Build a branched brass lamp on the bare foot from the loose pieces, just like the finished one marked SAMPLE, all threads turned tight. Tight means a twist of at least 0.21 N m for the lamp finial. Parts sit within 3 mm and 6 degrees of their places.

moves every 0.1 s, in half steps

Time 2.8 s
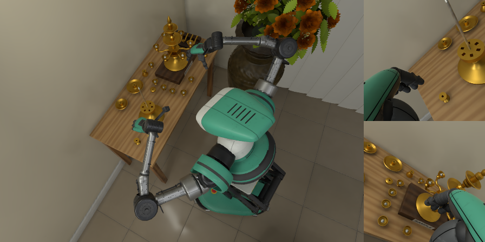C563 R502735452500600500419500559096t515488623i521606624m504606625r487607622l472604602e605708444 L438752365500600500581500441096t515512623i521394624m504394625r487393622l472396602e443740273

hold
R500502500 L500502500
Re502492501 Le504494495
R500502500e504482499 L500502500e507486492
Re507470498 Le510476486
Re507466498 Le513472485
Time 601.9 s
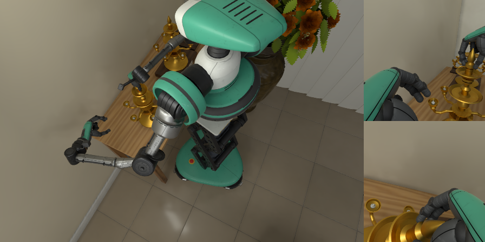C563 R421741424499600500442500582024t514527624i524565625m506566625r490542556l478542551e496691464 L386743369557566548535534413043t515483624i524424626m507425626r490460566l479461560e446718314

Rt504517496m500493498r500501500
Rt504518495m500492497
Rt503515496i499495499m500494498
R500498500501498498500t500506499i499498500m500498499
R500498500500496500500t499500500i500501500m500501500r500499500
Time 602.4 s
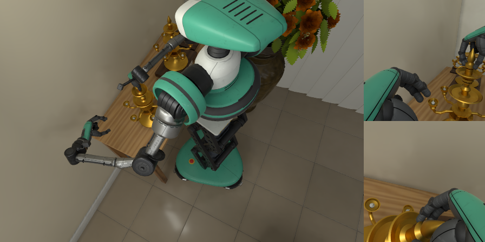C563 R422741424500600500443500582024t516526625i524565625m506566625r490543556l478542551e496691464 L386742369557566548535534413043t515483624i524424626m507425626r490460566l479461560e446718314

R499498502500494500500t499499500m500501500
R501498503500492500500t500498500i500502500m500502500
R502500501500478500500t500498500i500502500m500503500
R500500500500458500500t500496499i500505500m500505500r500500501l500500501
R500500500500430500500t499496499i500505500r500499504l500499503
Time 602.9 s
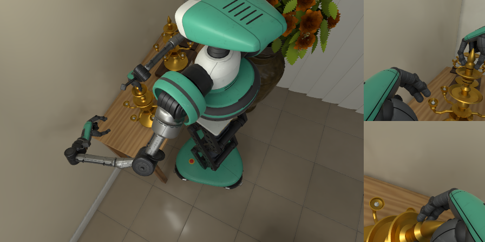C563 R421741424500600500431500572032t515522625i524568625m506570625r490542556l478542551e498690468 L386742369557566548535534413043t515483624i524424626m507425626r490460566l479461560e446718314

R499500502500408500500t500497500m500503500l501497504e542480567
R502500501498394499500t500499500i500502500r500499507l501499504
R502500501498392499500i500501500
R503500499498392499500t500501500i500501500r500500504l500500502e539474550
R501500498498396499500r500500502l500500502
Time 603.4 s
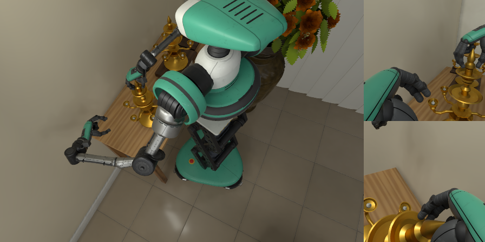C563 R422741424501600501400501494038t515520624i524572625m506573625r490541564l478540556e508685482 L386742370557566548535534413043t515483624i524424626m507425626r490460566l479461560e446718314

R500498500497402501500r500500502e512466523
R500498500496408501500l500500502
R499498502497412501500
R499498497496410499500
R501498498498408499500l501500501
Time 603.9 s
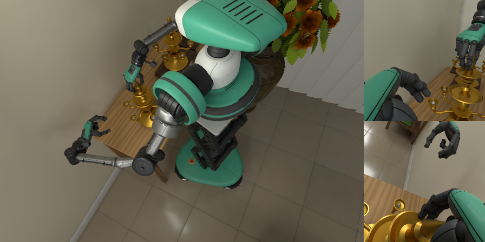C563 R422741424500600501435501424037t515520624i524573625m506573625r490541566l478540558e508682483 L386742370557566548535534413043t515483624i524424626m507425626r490460566l479461560e446718314

R501498498498402499500
R503500499498400499500
R503500497498412499500e443490432
R501498498498432499500
R500498500500460500500
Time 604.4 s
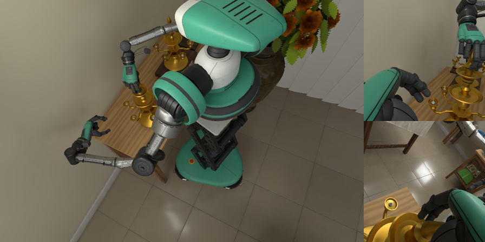C563 R422741424500600500501500400037t515520624i524573625m506573625r490541566l479540559e496683468 L386742369557566548535533413043t515483624i524424626m507425626r490460566l479461560e446718314

hold
hold
hold
hold
Rt500505500i500495500m500495500
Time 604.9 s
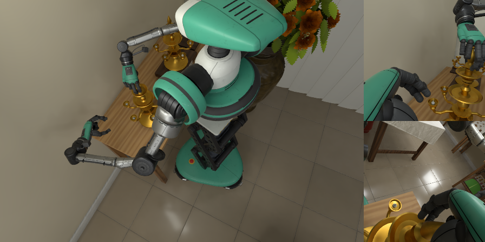C563 R422740424500600500512500401037t515520624i524573625m506573625r490541566l479540559e495683466 L386742370557566548535534413043t515483624i524424626m507425626r490460566l479461560e446718314

Rt500511500i500490500m500489500
Rt500503500i500499500m500498500
Rt500507498i499500499m500499498r500500498l500500499
Rt501512497i499499499m500499498r500500497l500500497
Rt501516496i499495499m500496498
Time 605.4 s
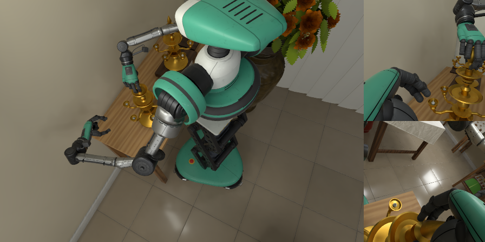C563 R422741424500600500512500401029t515524624i523569625m506568624r490541565l479540559e495683466 L386742370557566548535533413043t515483624i524424626m507425626r490460566l479461560e446718314

Rr500500497
Rt502517496i500494499m500494499r500500497l501501498
R501498496500510500500l501501498
R501498496500528500500r500500497l501501498
R501500496500556500500m500494498l500500498e537500555
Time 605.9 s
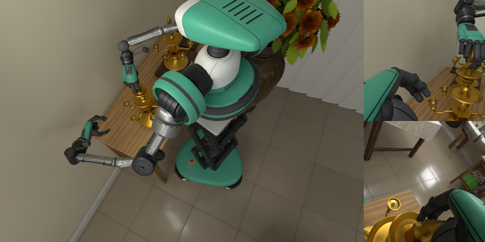C563 R422741424500600500508500400025t515526624i524566625m506566624r490540561l479541555e496683468 L386742370557566548535533413043t515483624i524424626m507425626r490460566l479461560e446718314

R499500497502584501500t502517495r500501497l500500498
R501500498500598500500l500500498
R501500498499598502500
R499500497499592502500r500501498l500501499
R499500497500588500500e523486526
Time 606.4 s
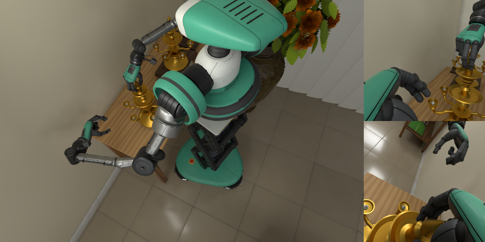C563 R422741424500600501439501420024t515527624i524566625m506566624r490541558l479541552e507679483 L386742370557566548535534413043t515483624i524424626m507425626r490460566l479461560e446718314

R499500497500588500500e524528512
R499500497500592500500r499501499l500500499e516556495
R496500499502598501500
R496500499502604501500
R496498499502608501500
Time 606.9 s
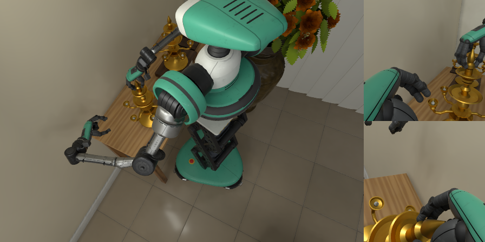C563 R422741424501600499400501496024t514527624i524566625m506566624r490543556l478541551e509688482 L386742370557566548535533413043t515483624i524424626m507425626r490460566l479461560e446717314

R496498501502612501500
R497498501503612499500e445516428
R497498501504604499500t504517496e443502426
R497498501504584499500
R499498502503558499500
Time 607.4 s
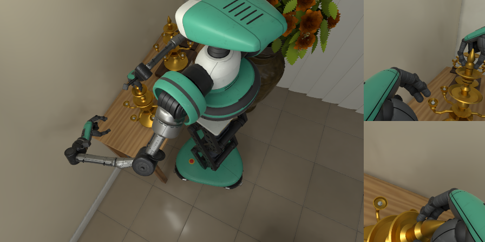C563 R422741424500600499433500574025t514526624i524566625m506566624r490543556l478541551e498692467 L386742369557566548535534413043t515483624i524424626m507425626r490460566l479461560e446718314

R499498502503530499500
hold
hold
Rt503514496
R499498502501496498500t501506498i499498499m500498499
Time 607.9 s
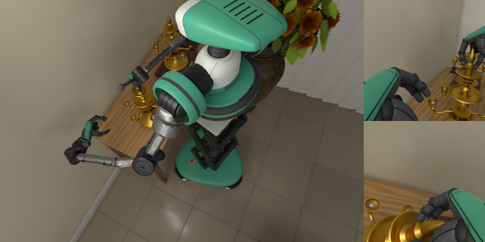C563 R422741424500600500443500582025t515527624i524566625m506566625r490543556l478541551e497692463 L386742369557566548535534413043t515483624i524424626m507425626r490460566l479461560e446718314

R499498502501494498500t500499500i500501500m500501500
R499498502500490500500t500499500i500501500
R499498502500476500500t500499500i500502500m500502500
R500500500500456500500t500499500i500503500m500503500
R500500500501428498500t500496500i500505500m500505500e530482558
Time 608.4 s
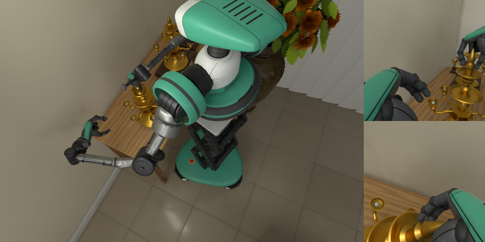C563 R421741424500600500430500571030t515524624i524569625m506569625r490543556l478541551e499692467 L386742369557566548535534413043t515483624i524424626m507425626r490460566l479461560e446718314

R500500500499406497500r500497503l500499501
R501500503498394499500r500498506l501498505e549474572
R502500501497392501500r500499505l501499504
R502500501497394501500r500500503l501499506
R502500501498396499500m500501501r500500502e523470534
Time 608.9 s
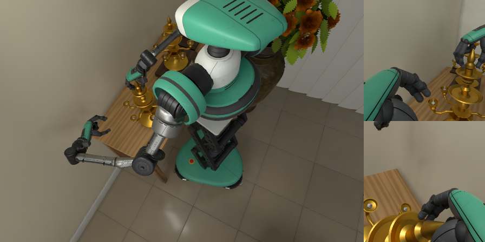C563 R422741424501600501400501492037t515520624i524572625m506573625r490541561l479540555e509686482 L386742370557566548535534413043t515483624i524424626m507425626r490460566l479461560e446717314

R500500500498400499500r500500502l500499504e508464521
R500498500497406501500r500500502l500500502
R498498499497408501500r500500502
R500498500498406499500r500500502l501500501
R500498500498404499500r500500502
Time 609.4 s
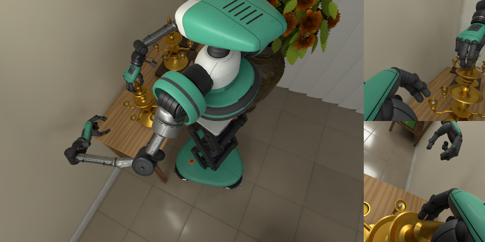C563 R422741424500600501438501421038t515520624i524572625m506574626r490540564l478539559e508683482 L386742369557566548535534413043t515483624i524424626m507425626r490460566l479461560e446718314

R503500499498398499500
R503500499498400499500t500501500e440500429
R503500497498416499500
R501498498500440500500
R502500501500468500500
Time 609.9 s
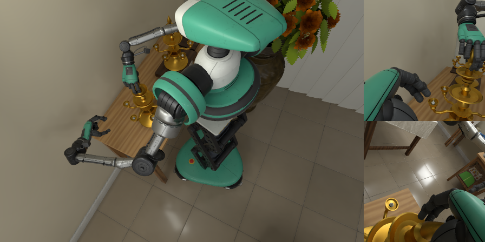C563 R422741424500600500508500400037t515521624i524572625m506574626r490540566l479539560e496684467 L386742369557566548535533413043t515483624i524424626m507425626r490460566l479461560e446718314

R501498503
hold
hold
R500500500t500501500m500498500
Rt500507500i500495501m500493500
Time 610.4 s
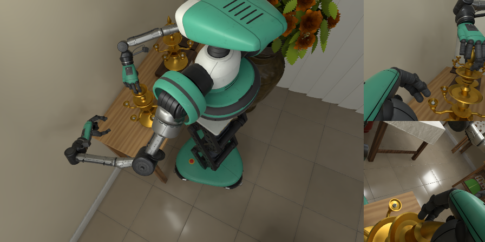C563 R422741424500600500513500401036t515521624i524572625m506573626r490540566l479539560e495684466 L386742370557566548535534413043t515483624i524424626m507425626r490460566l479461560e446718314

Rt500511500i500490501m500489500
Rt500504499i500499500m500498499
Rt501508498i499500499m500499498r500500498l500500498
Rt502514496i499499498m500497497r500500497
Rt502516496i499496499l501500497
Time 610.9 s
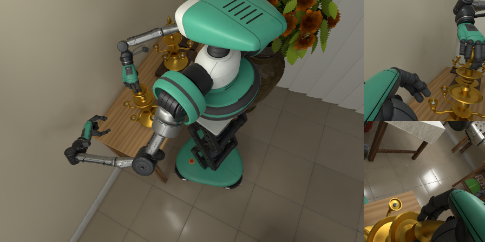C563 R422741424500600500512500401027t515526624i523568625m506567624r490540564l479539558e495684466 L386742370557566548535533413043t515483624i524424626m507425626r490460566l479461560e446718314

R501498496500516500500t502517495i500494498m500493498r500500497e507498517
R501498496500536500500i500494499r500500497l501501497
R501498496500566500500
R499500496500590500500t501516496r500500497l500500498e553498571
R499498497500600500500r500501497l500500498
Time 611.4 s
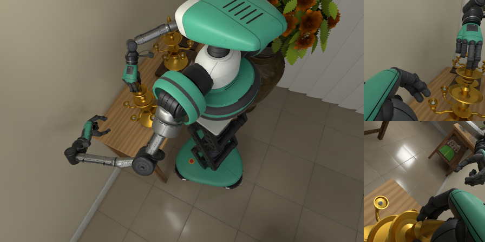C563 R422741424501600501464501407024t515526624i524566625m507566624r490540560l479540555e502684476 L386742370557566548535533413043t515483624i524424626m507425626r490460566l479461560e446718314

R499498497500596500500l500500498
R499500497499590502500
R499500497499588502500t502516496r500501498l500501498e526496525
R498500499500588500500
R498500499500594500500
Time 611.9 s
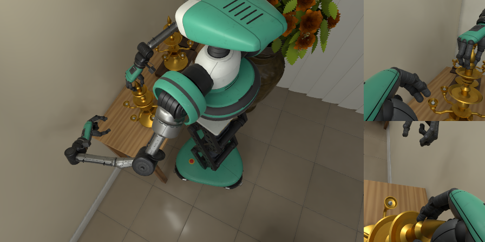C563 R422741424501600500409501459024t514527624i524566625m507566624r490542556l478541552e510681485 L386742370557566548535534413043t515483624i524424626m507425626r490460566l479461560e446718314

R498500499502600501500
R498500499502606501500t503516496r500502499l500501499
R496498501502610501500
R497498501502612501500
R497498501502612501500
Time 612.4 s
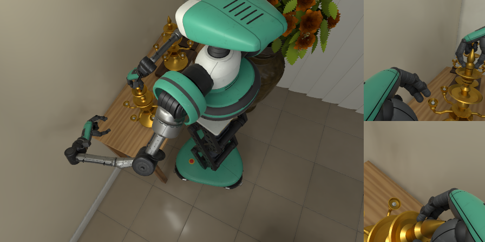C563 R422741424500600499412500547024t515527624i524566625m507566624r490543556l478542551e504687477 L386742369557566548535534413043t515483624i524424626m507425626r490460566l479461560e446718314

R497498501503600499500e452518425
R500498500503578499500
R500498500503550499500
hold
hold
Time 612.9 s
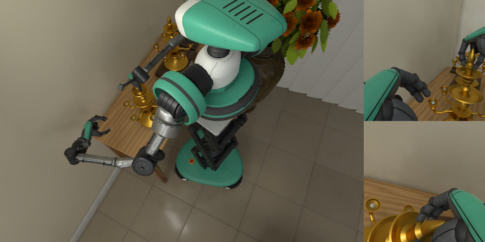C563 R422741424499600500443500582024t514527624i524566625m507567625r490544556l478542551e496690464 L386742369557566548535533413043t515483624i524424626m507425626r490460566l479461560e446718314

Rt504515496
R499498502501500498500t502507498i499498499m500497499
R499498502501496498500t499500500i499500500m500501500
R499498502501494498500t499499500i500501500
R500498500500492500500t499499500i500502500m500502500
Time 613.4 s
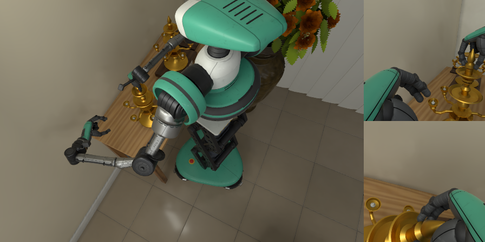C563 R422741424500600500441500581028t514525624i523568625m506568625r490544556l478542551e496690464 L386742369557566548535534413043t515483624i524424626m507425626r490460566l479461560e446718314

R500498500500476500500t500498500i501502500m500502500
R499500502500454500500t500497500i500503500m500504500
R501500503500428500500t500497500m500504500e532482558
R502500501498406499500t500497500i500502500m500502500r500499502l500499501
R502500501498394499500i500502500m500501500r500498504l500499504
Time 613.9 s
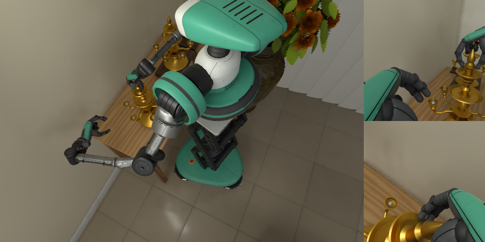C563 R421741424501600500407500538035t514522624i524571625m506572625r490543556l478541551e502687474 L386742369557566548535534413043t515483624i524424626m507425626r490460566l479461560e446717314

R502502501498392499500t501499500r500499504l500499503e544476560
R502502501498394499500r500497504l501499506
R501500498498396499500r500499505l501499504
R500498500497402501500i500501500r500499505l500500503e507470517
R500498500497408501500r500500504l500500502
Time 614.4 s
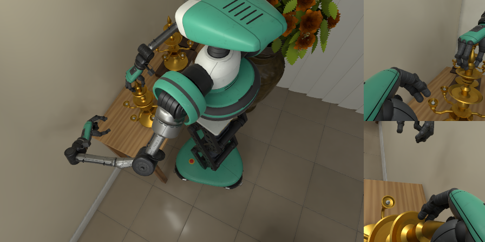C563 R422741424500600501412501452036t515521624i524573625m506573625r490540564l478540557e509681485 L386742369557566548535534413043t515483624i524424626m507425626r490460566l479461560e446718314

R499498502497412501500
R501500498496410499500
R501500498498408499500r500500501l501500501
R501498498498402499500
R503498499498400499500e443504432
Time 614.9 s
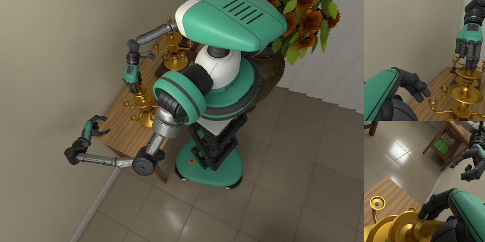C563 R422741424500600500473500404037t515521624i524573625m506573625r490540566l479540559e504684478 L386742370557566548535533413043t515483624i524424626m507425626r490460566l479461560e446718314

R503498499498412499500l500499501
R503498499500434500500
R503500499500464500500
hold
hold
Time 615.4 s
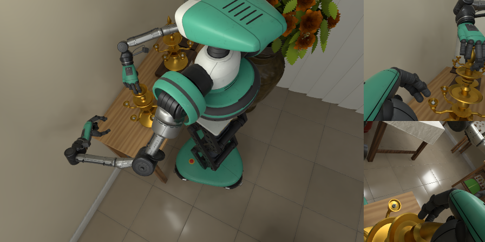C563 R422741424500600499512500401037t515521624i524573625m507573625r490540566l479539560e495683466 L386742369557566548535534413043t515483624i524424626m507425626r490460566l479461560e446718314

hold
hold
Rt500506500i500496500m500495500
Rt500511500i500490500m500490500
Rt500507500i500489500
Rt500503499i500502500m500502500l500500499
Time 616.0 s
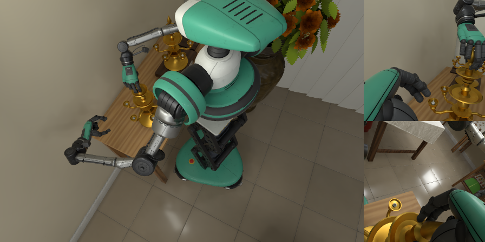C563 R422741424500600500512500401026t515524625i524565625m507566625r490540566l479539560e495683466 L386742370557566548535534413043t515483624i524424626m507425626r490460566l479461560e446718314

Rt501509497i499503499m500502498r500500497l500500498
Rt502515495i499500498m499498497l501500497
R501500498500510500500t502516496l501501497e503494511
R499498496500530500500t501517496i500495499m500494499r500500497
R499498496500558500500m500494499l501501497
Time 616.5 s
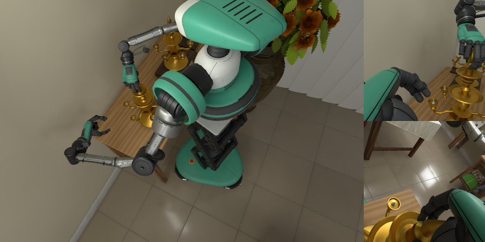C563 R422741424500600500503500400025t515527624i523567624m506567623r491540563l479540557e496683469 L386742370557566548535533413043t515483624i524424626m507425626r490460566l479461560e446718314

R499498496500586500500r500500497
R499500496500600500500r500500497l500500498e555484572
R499500497499598502500l500500498
R499500497499592502500r499501497l500500498
R499500497500588500500t502515496l500501498e520474525
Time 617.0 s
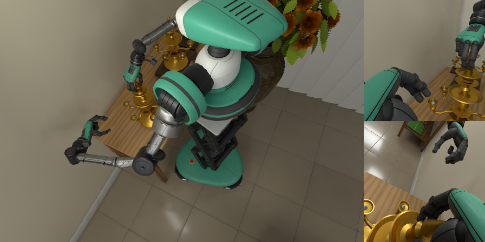C563 R422741424500600501433501426024t515527624i524566624m506567624r491540559l479540553e507678484 L386742370557566548535534413043t515483624i524424626m507425626r490460566l479461560e446718314

R499500497500586500500e517514512
R497500497500588500500e516556496
R496498499499600502500r500501499l500501499
R496498499502608501500
R496498499502612501500
